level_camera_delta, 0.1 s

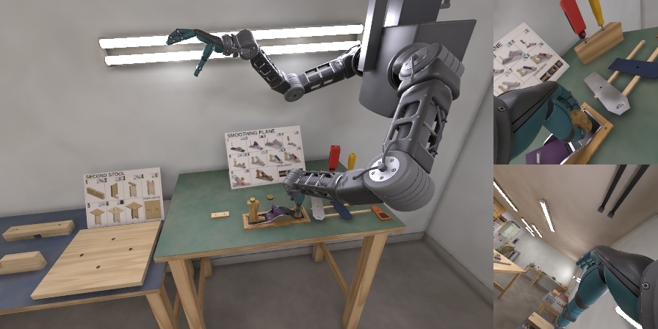R -204 29 801, -78 57 -27, -54 -82 -19, 96, tips 15 -12 123, 21 106 124, 4 106 125, -13 107 122. L 189 629 760, 1 100 -1, -24 -1 -97, 33, tips 16 -23 124, 24 -71 126, 7 -71 125, -10 -43 56. Base. Camera 680, -3 47 88, 100 5 0

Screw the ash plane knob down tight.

R500500500500500500500t500500500i500500500m500500500r500500500 L498499501502556499485t499489498i499508498m500506499r500500500 B500500500
